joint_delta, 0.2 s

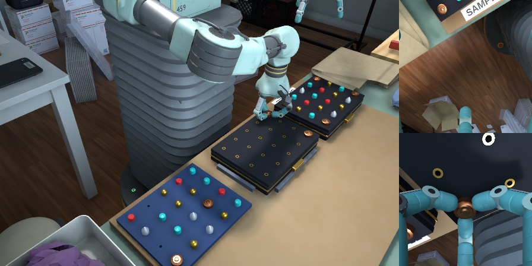R joints 82 7 -104 104 -129 92 43, 395 38 63, -1 0 -100, -88 -47 0, 20, tips 0 -18 132, 15 8 132, -16 9 132. L joints 104 65 -80 131 -117 129 -67, 343 296 304, 0 0 -100, 0 -100 0, 142, tips 0 82 147, 71 -41 147, -71 -41 147. Torso joints 339. Base. Camera 796 -679 661, -53 55 -64, 72 70 1

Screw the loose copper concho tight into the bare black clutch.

R452511560504431581858485t500507496i489495493m510494493 B500500500
